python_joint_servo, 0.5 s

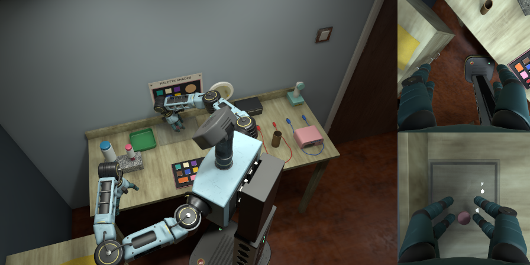R joints 76 34 -94 54 78 -95 -114, 532 -348 48, -27 -27 -92, -71 70 0, 35, tips 19 -26 131, 19 25 131, -19 25 131, -19 -25 131. L joints 102 65 -90 119 -80 97 -35, 407 241 248, 0 0 -100, 0 -100 0, 112, tips 19 66 131, 19 -66 131, -19 -66 131, -19 66 131. Torso joints 688. Base. Camera -246 570 1440, 36 -52 -78, -85 -52 -5
right.servo_j([1.333, 0.589, -1.638, 0.938, 1.365, -1.653, -1.989])
right.gripper.move(0.035)
right.move_thumb(0.019, -0.026, 0.131)
right.move_index(0.019, 0.025, 0.131)
right.move_middle(-0.019, 0.025, 0.131)
right.move_ring(-0.019, -0.025, 0.131)
left.servo_j([1.781, 1.132, -1.564, 2.085, -1.395, 1.696, -0.606])
left.gripper.move(0.112)
left.move_thumb(0.019, 0.066, 0.131)
left.move_index(0.019, -0.066, 0.131)
left.move_middle(-0.019, -0.066, 0.131)
left.move_ring(-0.019, 0.066, 0.131)
torso.move(0.688)
base.move(0.000, 0.000, 0.000)

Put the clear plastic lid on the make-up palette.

right.servo_j([1.327, 0.587, -1.639, 0.936, 1.360, -1.645, -1.984])
right.gripper.move(0.017)
right.move_thumb(0.019, -0.016, 0.131)
right.move_index(0.019, 0.017, 0.131)
right.move_middle(-0.019, 0.020, 0.131)
right.move_ring(-0.019, -0.020, 0.131)
